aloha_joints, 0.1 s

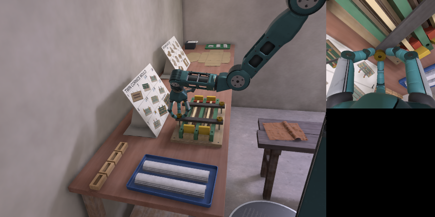R joints -15 27 67 -38 -82 -106, 548 58 90, -1 1 -100, -54 84 1, 31, tips 0 -24 151, 20 11 150, -21 12 151. Torso joints 835. Base. Camera -26 944 701, 54 -70 -47, -82 -57 -8
[-0.263, 0.466, 1.168, -0.660, -1.429, -1.854, 0.21, 0.000, -0.024, 0.151, 0.020, 0.011, 0.150, -0.021, 0.012, 0.151, 0.835, 0.000, 0.000, 0.000]

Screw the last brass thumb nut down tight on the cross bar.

[-0.222, 0.361, 1.338, -0.484, -1.190, -2.335, 0.24, 0.000, -0.026, 0.152, 0.022, 0.012, 0.152, -0.023, 0.013, 0.152, 0.835, 0.000, 0.000, 0.000]
